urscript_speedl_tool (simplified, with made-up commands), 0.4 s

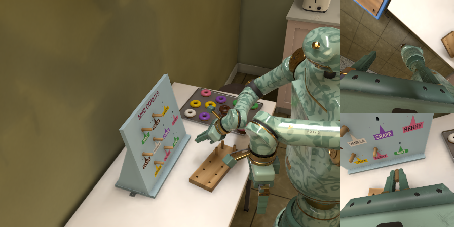R 81 1157 1375, -67 68 29, 39 -1 92, 10. L 198 844 781, 0 100 0, -1 0 100, 110. Base. Camera 1279, -2 60 80, 100 4 0

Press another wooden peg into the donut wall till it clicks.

right: speedl(in_tool([0.131, -0.032, 0.015, 0.00, 0.69, 0.01]), a=5)
right: rq_move(255)
left: speedl(in_tool([0.000, 0.000, 0.000, 0.00, 0.00, 0.00]), a=5)
left: rq_move(0)
set_base([0.000, 0.000, 0.000])
